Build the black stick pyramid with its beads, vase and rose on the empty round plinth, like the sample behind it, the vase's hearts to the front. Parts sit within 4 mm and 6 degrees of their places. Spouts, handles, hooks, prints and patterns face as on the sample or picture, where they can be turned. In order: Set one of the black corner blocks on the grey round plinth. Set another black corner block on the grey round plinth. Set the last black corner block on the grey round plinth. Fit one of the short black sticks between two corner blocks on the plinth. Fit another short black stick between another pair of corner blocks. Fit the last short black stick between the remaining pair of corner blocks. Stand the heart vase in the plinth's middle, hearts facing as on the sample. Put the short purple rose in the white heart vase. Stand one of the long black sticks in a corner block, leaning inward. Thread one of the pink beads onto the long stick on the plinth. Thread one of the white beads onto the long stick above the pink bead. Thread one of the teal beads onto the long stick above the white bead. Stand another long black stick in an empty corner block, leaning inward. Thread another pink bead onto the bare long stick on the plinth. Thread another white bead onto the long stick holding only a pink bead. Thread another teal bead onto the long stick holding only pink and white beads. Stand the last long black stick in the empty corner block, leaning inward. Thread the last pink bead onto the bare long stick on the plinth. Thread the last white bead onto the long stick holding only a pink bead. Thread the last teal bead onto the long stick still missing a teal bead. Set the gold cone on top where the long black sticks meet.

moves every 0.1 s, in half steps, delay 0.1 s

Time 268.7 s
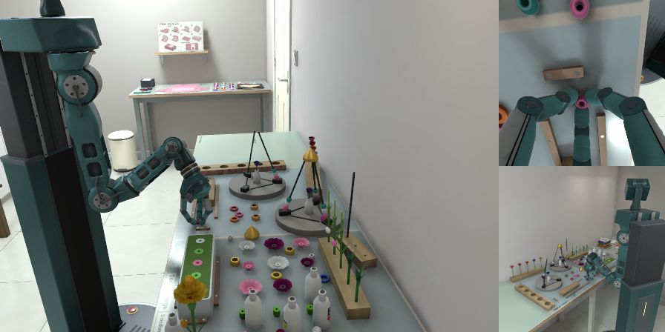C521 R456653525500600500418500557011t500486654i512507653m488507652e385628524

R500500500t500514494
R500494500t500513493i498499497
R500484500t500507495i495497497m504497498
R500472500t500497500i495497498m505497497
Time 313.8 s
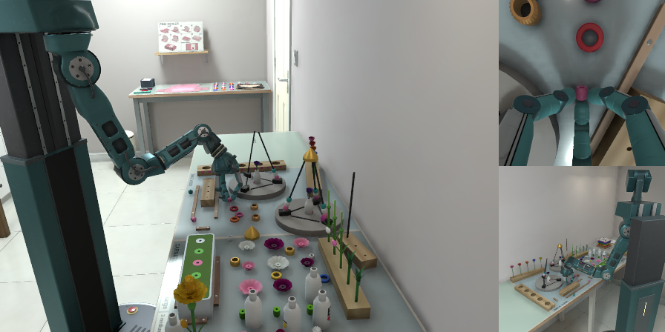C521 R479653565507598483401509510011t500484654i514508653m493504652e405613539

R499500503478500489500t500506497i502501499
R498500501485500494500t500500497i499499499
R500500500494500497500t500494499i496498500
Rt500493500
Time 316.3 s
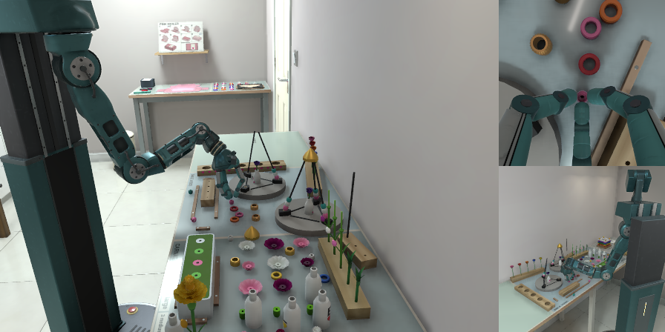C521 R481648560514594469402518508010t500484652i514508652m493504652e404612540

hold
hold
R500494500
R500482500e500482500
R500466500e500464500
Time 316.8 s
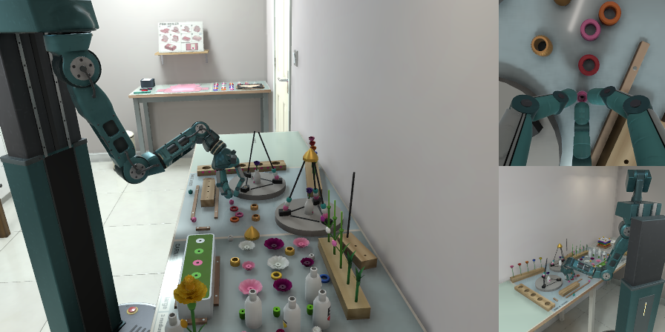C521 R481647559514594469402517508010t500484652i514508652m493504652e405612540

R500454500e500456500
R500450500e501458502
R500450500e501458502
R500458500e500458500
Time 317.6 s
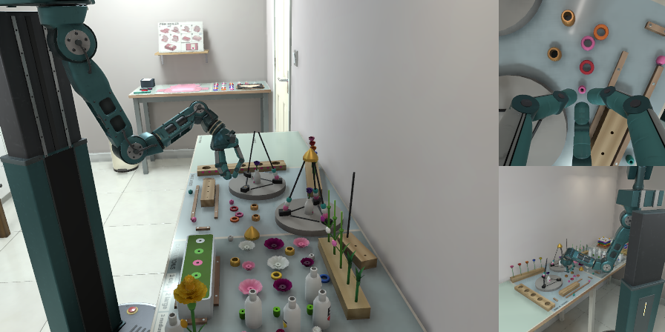C521 R481628559514594469402517508010t500484652i514508652m493504652e405595540

R500470500e499460498
R500484500e497472499
hold
hold
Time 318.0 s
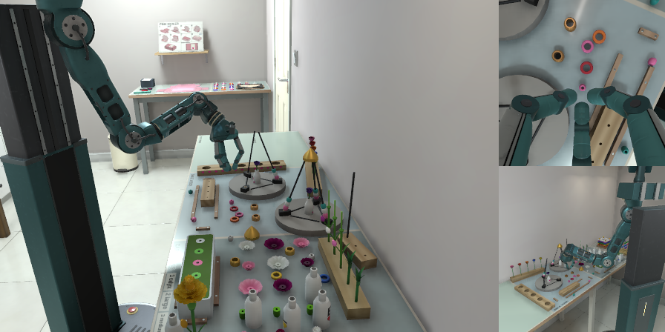C521 R482622560514594469402518508010t500484652i514508652m493504652e405587540

hold
hold
R500500500i499499500m498501500
R501510497505502502500t500495500i504502500m489506500
R500524496512506505500t500493500i506503500m488507500
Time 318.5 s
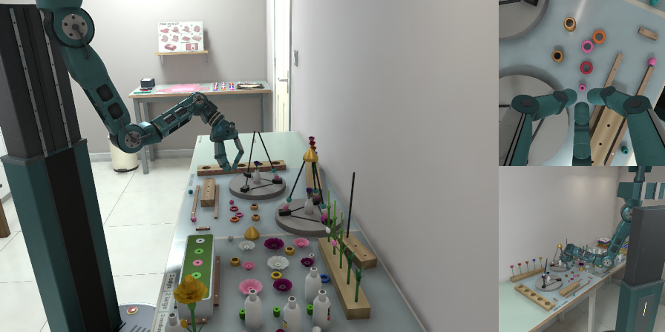C521 R481622560514594469402517508010t500484652i514508652m492504652e405587540

R501546493518508508500
R500564491526510510500
R499570489532514512500
R499568489531514510500
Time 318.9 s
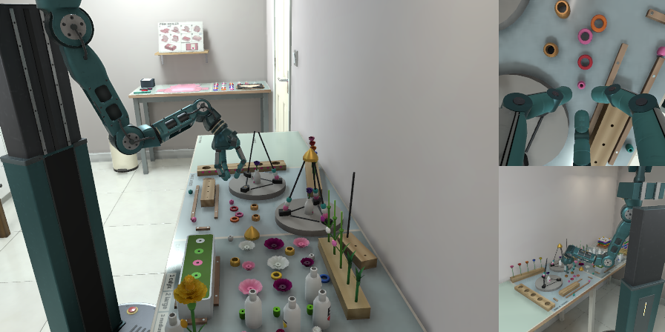C521 R481632559507598482402510515027t500478652i519511652m481511652e404587537

R498554492523510508500
R498536497515506506500
R500516500
R500504500
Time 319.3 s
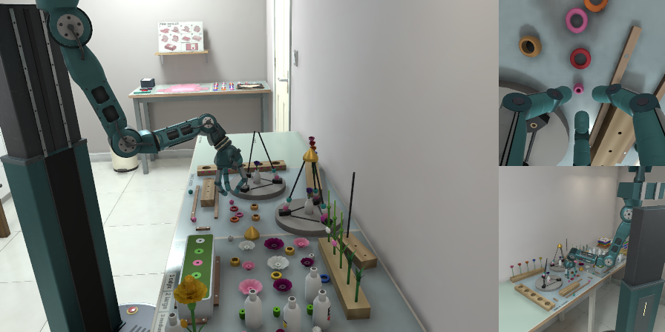C521 R481644557500600499403500524028t500477652i520511652m481511652e404588534

hold
hold
R500512500502500499500
R500528500
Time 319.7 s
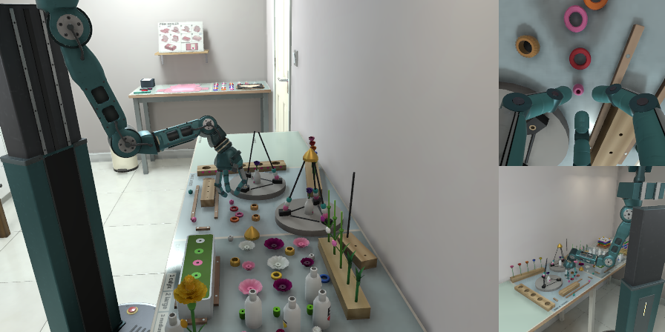C521 R481644558500600500403500524028t500477652i520511652m481511652e404588534

R499534498
R500532500
R500526500
R500518500
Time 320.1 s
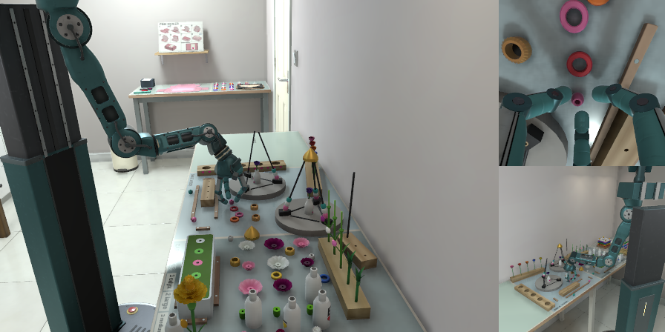C521 R481652557500600500403500524028t500477652i520511652m481511652e404588534

R500508500
R500502500
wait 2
Rt500509501i494497501m506496501
hold
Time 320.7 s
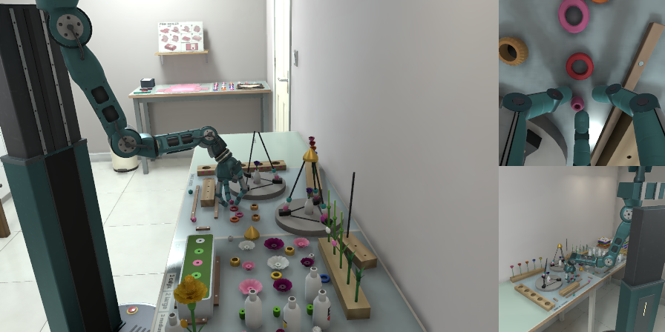C521 R481653557500600500403500524028t500478652i520511652m481511652e404588534

Rt500507500i494497501m507496500
Ri493496499
Ri494496499
Ri492496499m503498499
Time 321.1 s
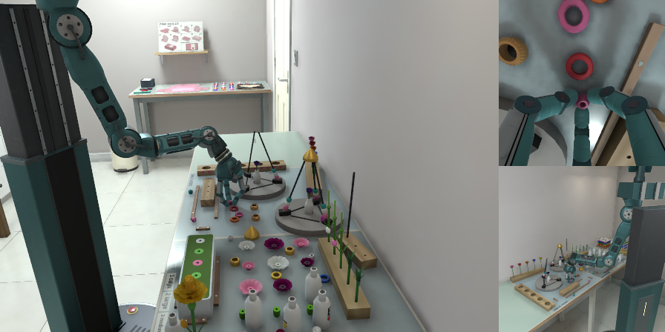C521 R481653557500600500403500524014t500485653i513508653m486508653e404588534

Rt500502499i493496499m504498498
Rt500503499i492495498m506497497
Rt500505499i490494496m507496496
Rt500506498i490494494m509495495
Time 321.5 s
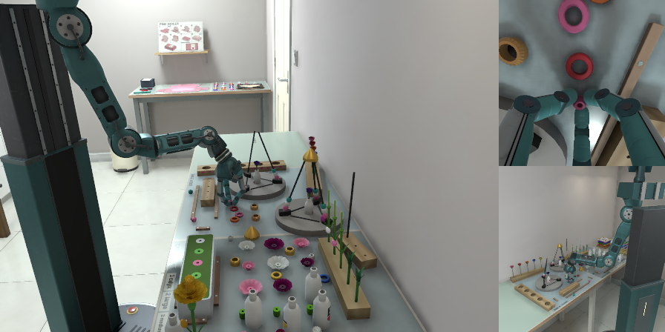C521 R481653557500600500403500524012t500485653i510506654m486508653e404588534

Rt500507497i493496495m510494494
hold
R500498500
R500492500
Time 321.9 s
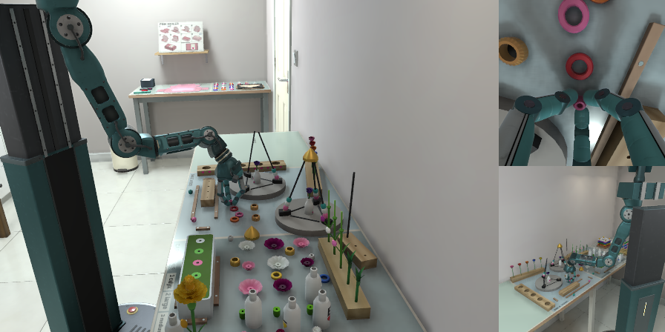C521 R481653557500600500403500524011t500485653i510506653m486508653e404588534

R500486500
R500474500
R501462502500502500500
R510444510502512503500
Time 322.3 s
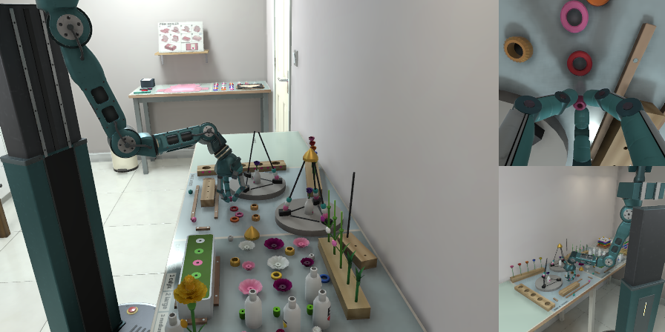C521 R481649557500600500403500525011t500485653i510506653m486508653e404588534

R522430522505524509500
R532424532507530512500
R536424539509532511500
R536422539509532511500
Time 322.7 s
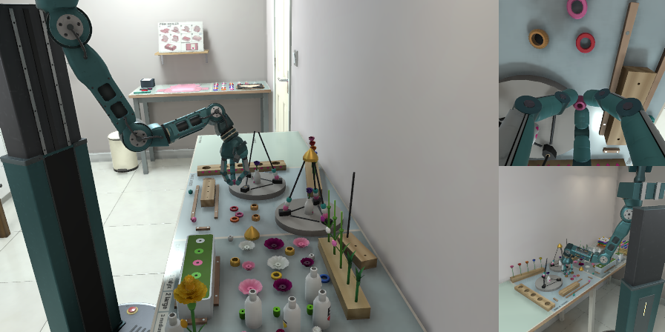C521 R486634563495600505409493541011t500485653i510506653m486508653e412585538

R532420537509532511500
R532418537509532511500
R532416537509532511500
R530418538509530511500
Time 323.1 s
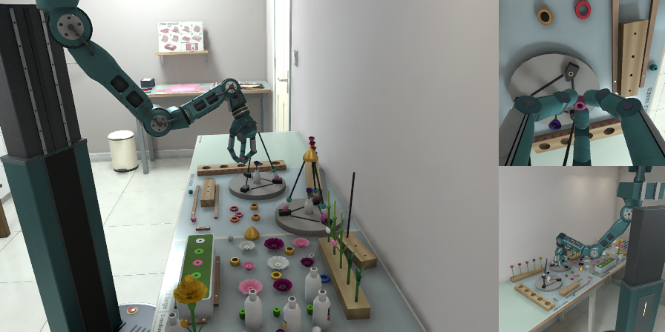C521 R493616572489598514423483561011t500485653i510506653m486508653e427576545

R530420536509530511500
R531420540509532511500
R535424542509532511500
R535434547508530509500
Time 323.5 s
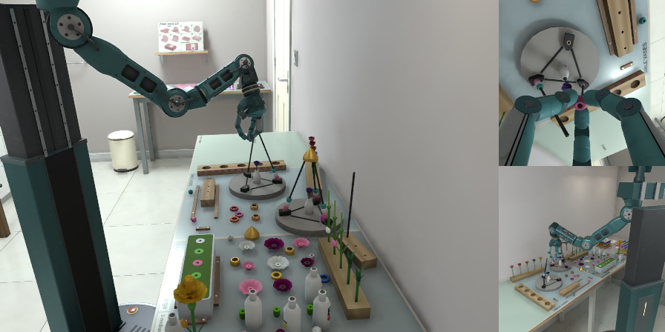C521 R499599580485596523441473576011t500485653i510506653m486508653e440563552

R533450546507528508500
R522476536506522506500
R510496522503514505500
R503504510501506502500
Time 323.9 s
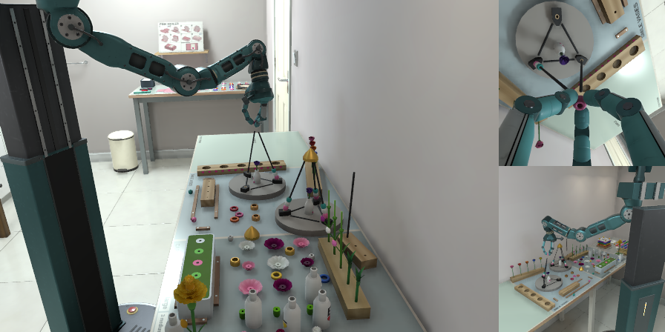C521 R505590589485594530458466584011t500485653i510506653m486508653e449547557

hold
hold
hold
R499508503
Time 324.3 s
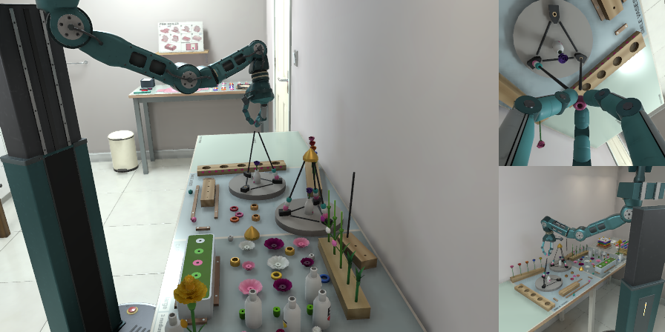C521 R506590590485594531460466585011t500485653i510506653m486508653e450546558

R497516506
R495520507
R497522506
R496518505
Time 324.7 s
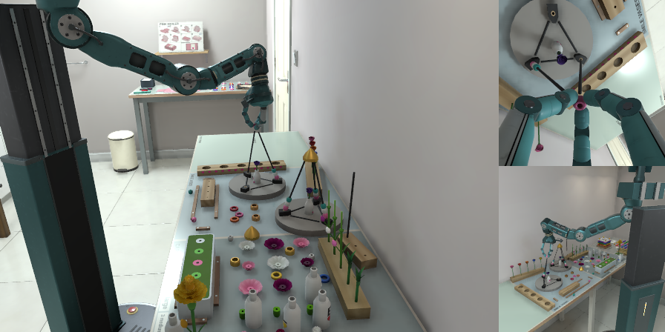C521 R505594591485594531460466585011t500485653i510506653m486508653e449547558

R497514504
R499512503
R498514505
R494526510500502496500
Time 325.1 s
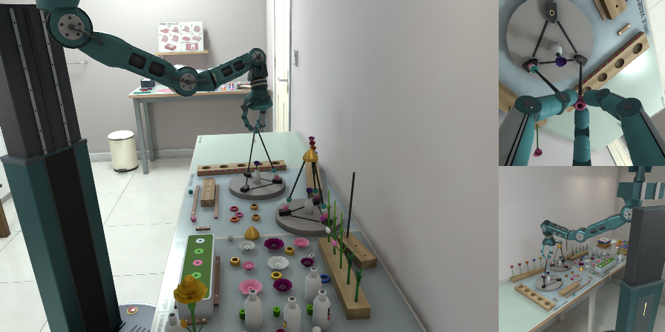C521 R504597592485594531460466585011t500485653i510506653m486508653e449548559

R492538514500504491500
R491540512499506482500
R491534512498506476500
R490532510497508474500
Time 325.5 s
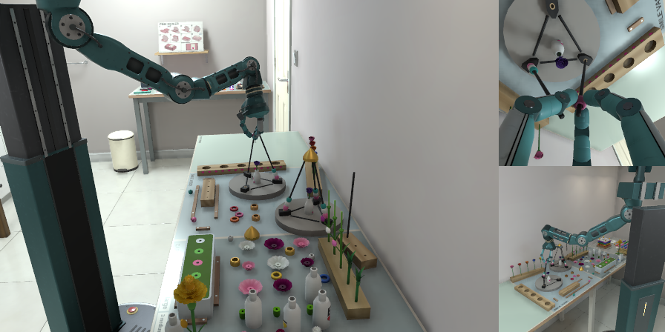C521 R503605595495595530459470586011t500485653i509505653m486508653e444554559

R490532510497508474500
R490532510497508474500
R492534511497508474500
R492534511497508474500
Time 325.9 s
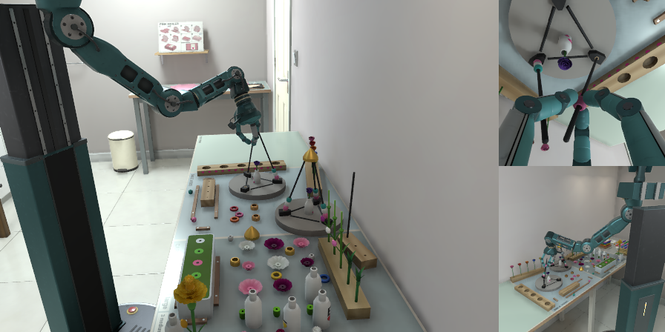C521 R502612597516595528460480589011t500486653i509505653m486508653e434564559

R491536512498508476500t500501500i500500499m503498500
R490544515499508478500t500501499m505497499
R487556519498506480500t500497501i504502502m499501502
R486572524i502501501m498501501
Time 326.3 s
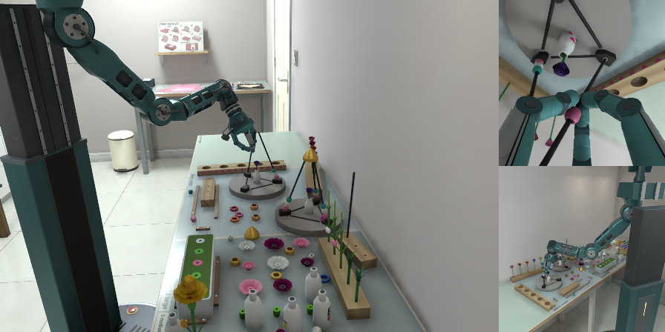C521 R500621600533591525462489592006t500487652i508505651m490506652e425571559

R486584528
R489568522
R494532510
hold
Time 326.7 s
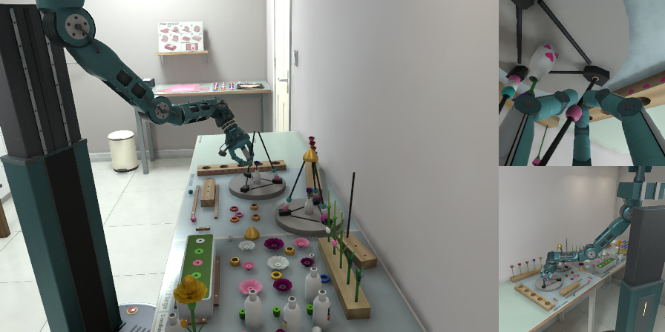C521 R498636605536590524463490592009t500486653i509505652m488507653e423570562

hold
hold
hold
hold
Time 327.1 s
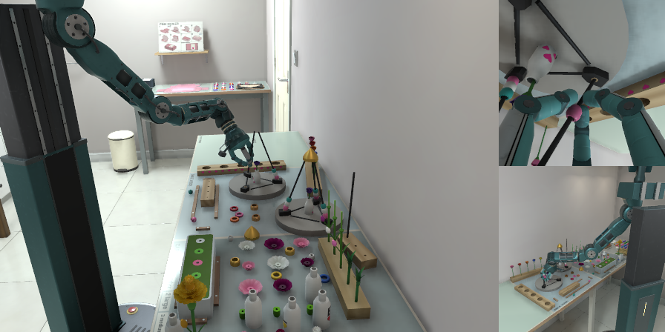C521 R498635605536590524463490592009t500486653i509505652m488507653e423570562

hold
hold
hold
Rt500496500i507504500m496502500
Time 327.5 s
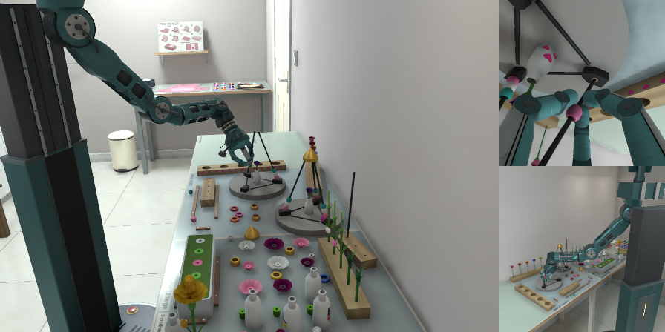C521 R498636605536590524463490592009t500486653i509505652m488507653e423570562

Rt500494500i509505500m494503500
hold
hold
hold
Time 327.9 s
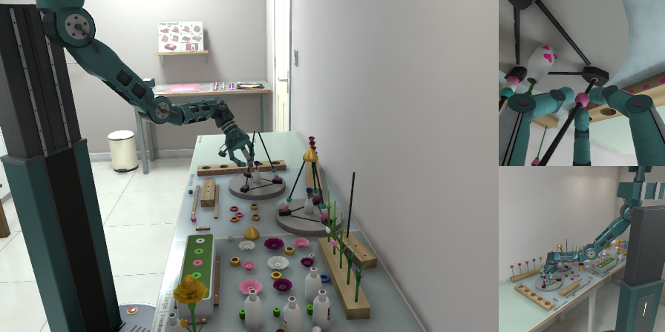C521 R498636605536590524463490592023t500480653i517510652m483510653e423570562

hold
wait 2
R496496500t500498500i502501500m498501500
R490490499
R479482496
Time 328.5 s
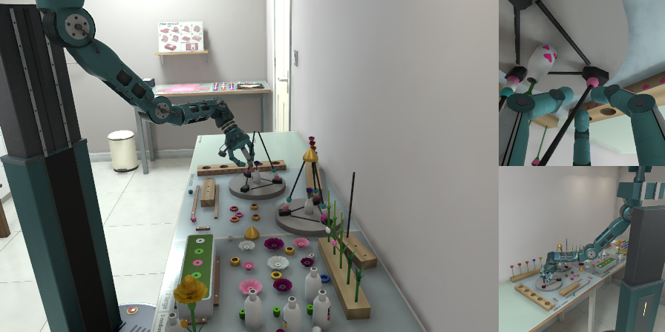C521 R497635605536590524463490592025t500479653i518511652m482510653e423571562

R471478489
R463480463496500505500
R458488434491498509500
R469502412490500510500
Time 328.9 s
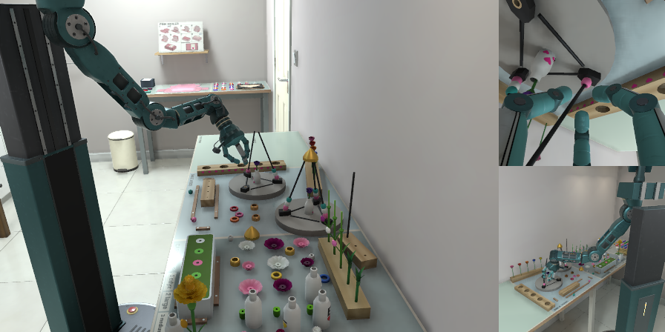C521 R491631601535591523463491592028t500478653i520511652m480511653e418576558

R484514399490502510500
R496518395491502512500
R500516394492502514500
R500514394492502511500
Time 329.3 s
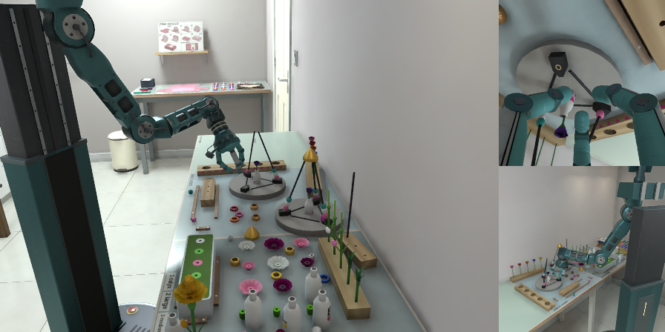C521 R487633580527595517464494593028t500478653i520511652m480511653e413582547

R500514394492504511500
R498512394492504511500
R498512394492504511500
R496514395492504511500
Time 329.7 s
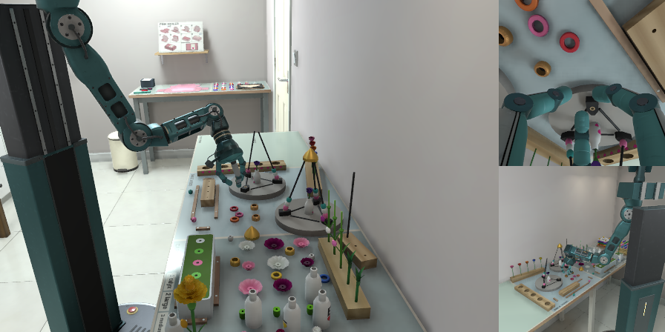C521 R486636557519598511466496594028t500478653i520511652m480511653e411585538

R496512395492504511500
R493512394492504511500
R493510394491504509500
R493508394493504508500
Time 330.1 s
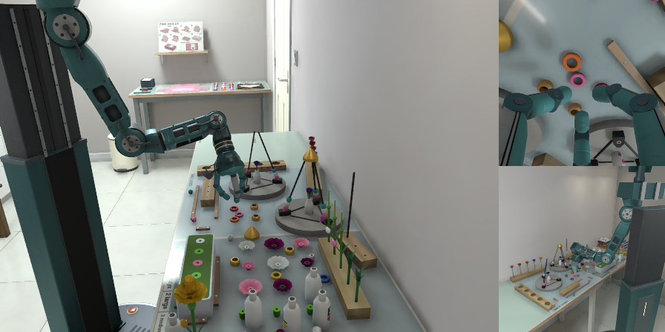C521 R485639533510599506469497595028t500478653i520511652m480511653e410586530

R491508395493504508500
R491510397493504508500
R491514406495502507500
R492520433497502506500
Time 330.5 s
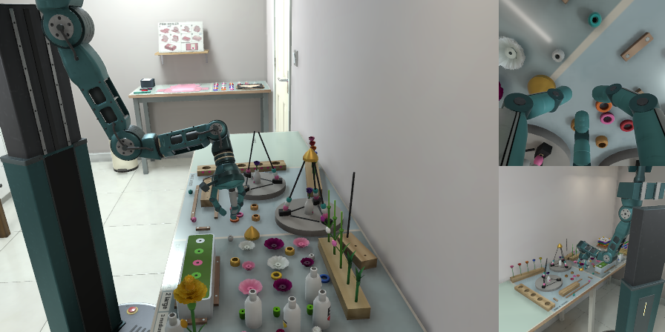C521 R483641510504600502472499596028t500478653i520511652m480511653e410587524

R494520460
R497512483497500502500
R500504496498500501500
hold
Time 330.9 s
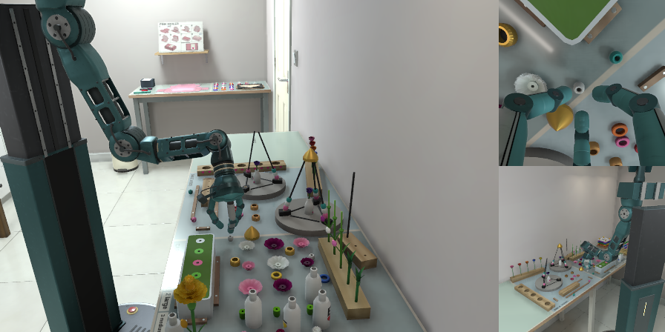C521 R481645499500600500473500596028t500478653i520511652m480511653e411586522

hold
R498512501
R497526499
R497534499
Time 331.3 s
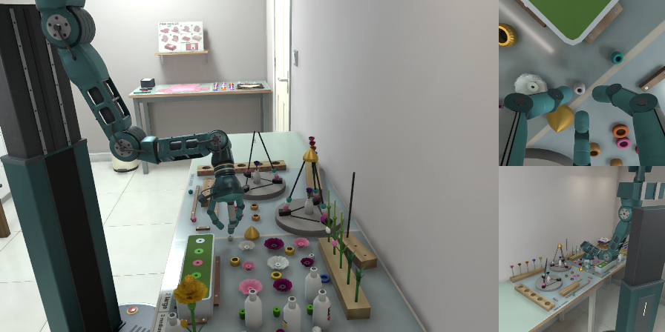C521 R482646499500600500473500596028t500478653i520511652m480511653e411586522

R498534501
R500526500
R500516500
R500508500
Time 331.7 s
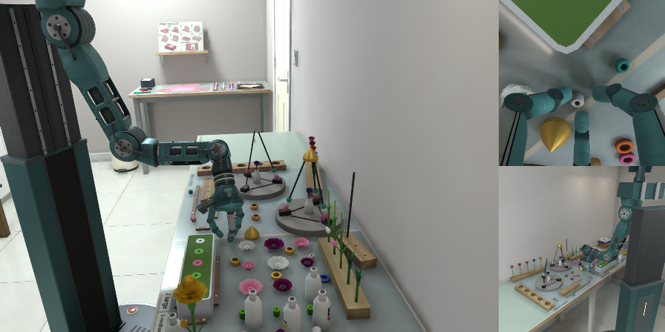C521 R481652499500600500473500596028t500478653i520511652m480511653e411586521

hold
hold
hold
Rt500508500i494497501m507496500
hold
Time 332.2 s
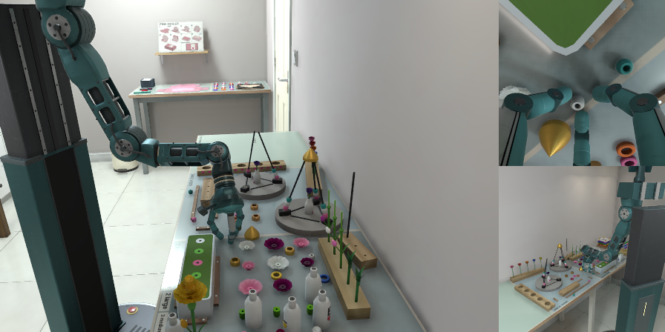C521 R481653500500600500473500596028t500478653i520511652m480511653e411586521

Ri494497501
Ri493496500m505497499
Rm502499499
Rt500501500i494497500m502499499
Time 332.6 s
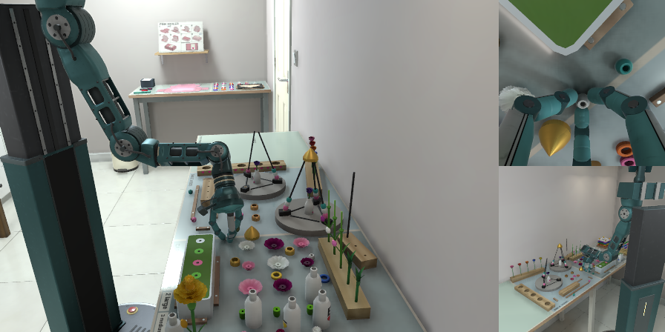C521 R481653500500600500473500596014t500485653i514508654m487508653e411586521

Rt500502499i493496499m503498498
Rt500503499i491495498m504497498
Rt500505498i488493495m505497498
Ri489493494m506496497
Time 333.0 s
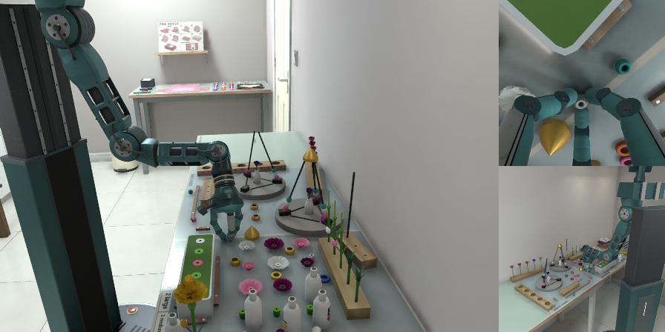C521 R481653500500600500473500596012t500485653i511506655m487508653e411586521

Rt500506497i492495495m507496496
hold
hold
R500494500
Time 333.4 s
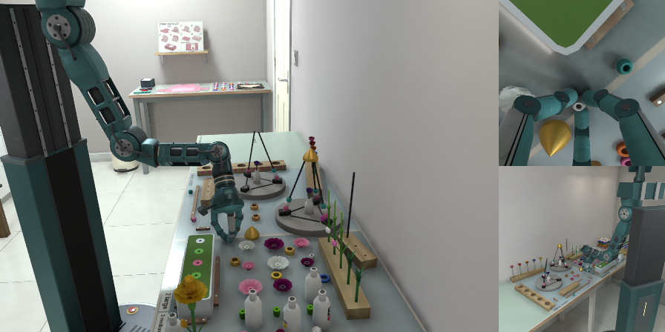C521 R481653499500600500473500596011t500485653i508505653m486508653e411586521

R500486500
R500474500
R502462503
R510446526504500503500
